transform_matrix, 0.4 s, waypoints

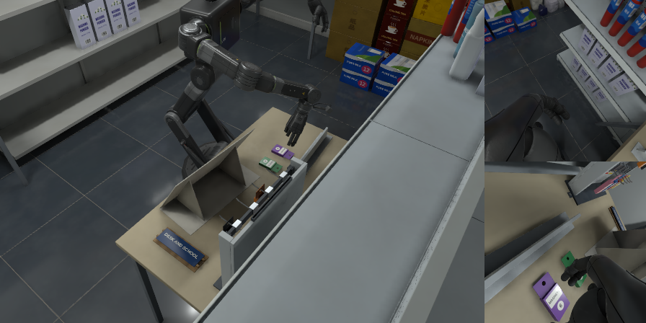R 520 -204 97, -26 14 -95, 7 -98 -17, 63, tips 15 8 124, 24 86 125, 7 86 125, -10 40 66, -22 39 59. L 419 335 371, 26 -68 -69, -42 -72 55, 63, tips 15 -7 124, 24 -86 126, 6 -85 125, -10 -40 66, -21 -39 60. Base. Camera 903 -1482 1279, -32 62 -71, 89 45 0
right matrix: 0.962 0.075 -0.263 0.520 0.115 -0.983 0.141 -0.204 -0.248 -0.166 -0.954 0.097; gripper: 0.063; thumb: 0.015 0.008 0.124; index: 0.024 0.086 0.125; middle: 0.007 0.086 0.125; ring: -0.010 0.040 0.066; little: -0.022 0.039 0.059
left matrix: 0.870 -0.419 0.261 0.419 -0.144 -0.721 -0.678 0.335 0.472 0.552 -0.687 0.371; gripper: 0.063; thumb: 0.015 -0.007 0.124; index: 0.024 -0.086 0.126; middle: 0.006 -0.085 0.125; ring: -0.010 -0.040 0.066; little: -0.021 -0.039 0.060
base: 0.000 0.000 0.000

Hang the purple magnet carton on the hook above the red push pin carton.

right matrix: 0.941 -0.146 -0.305 0.484 -0.140 -0.989 0.041 -0.225 -0.307 0.004 -0.952 0.050; thumb: 0.014 0.008 0.124; index: 0.024 0.085 0.125; middle: 0.007 0.085 0.125; little: -0.021 0.040 0.058
left matrix: 0.869 -0.420 0.262 0.419 -0.145 -0.721 -0.677 0.335 0.473 0.551 -0.688 0.371; thumb: 0.015 -0.007 0.125
